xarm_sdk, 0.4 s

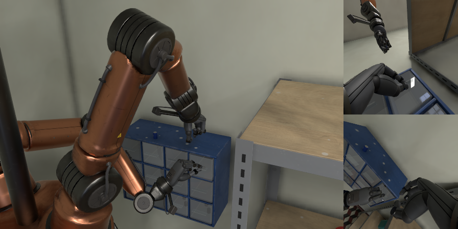R 421 -247 1336, 0 0 -100, 100 -1 0, 9, tips 14 24 90, 15 55 91, 6 36 62, -9 34 55. L 474 -246 1201, 79 -61 -13, -10 8 -99, 0, tips 13 -35 104, 14 -44 105, 6 -38 52, -8 -36 47. Camera -436 -629 1838, 81 43 -40, 46 -89 -2
right.set_servo_cartesian([421.0, -247.1, 1335.8, 179.8, 0.0, 89.7])
right.set_gripper_position(91)
right.move_thumb(14.4, 24.3, 90.0)
right.move_index(14.5, 54.7, 91.5)
right.move_middle(5.5, 36.3, 62.2)
right.move_ring(-8.7, 34.0, 55.1)
left.set_servo_cartesian([473.5, -245.6, 1201.2, -97.3, 0.3, -127.7])
left.set_gripper_position(0)
left.move_thumb(13.0, -35.5, 103.6)
left.move_index(14.1, -44.1, 104.7)
left.move_middle(5.5, -37.8, 52.4)
left.move_ring(-8.4, -35.9, 47.0)

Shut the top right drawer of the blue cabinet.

right.set_servo_cartesian([420.9, -246.0, 1335.5, 179.8, 0.0, 89.7])
right.move_index(14.3, 54.6, 91.4)
right.move_middle(5.5, 36.4, 62.4)
right.move_ring(-8.7, 34.3, 55.0)
left.set_servo_cartesian([483.1, -243.7, 1200.7, -97.5, 0.3, -127.5])
left.move_thumb(19.0, -73.0, 76.8)
left.move_index(23.1, -7.0, 73.7)
left.move_middle(5.5, -37.3, 52.6)
left.move_ring(-8.3, -35.2, 47.5)
